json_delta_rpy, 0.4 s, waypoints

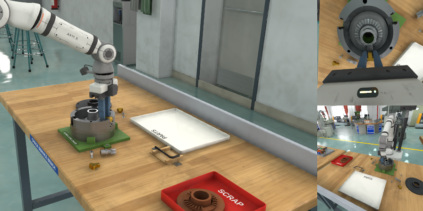R 558 39 99, 0 0 -100, 83 56 0, 19. Camera 98 -1075 580, 49 80 -35, 86 -51 4

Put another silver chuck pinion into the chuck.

{"arm": {"position": {"x": -6.4, "y": -40.8, "z": 23.9}, "rotation": {"roll": -1.0, "pitch": -0.8, "yaw": -32.7}, "grip": 0.29}}
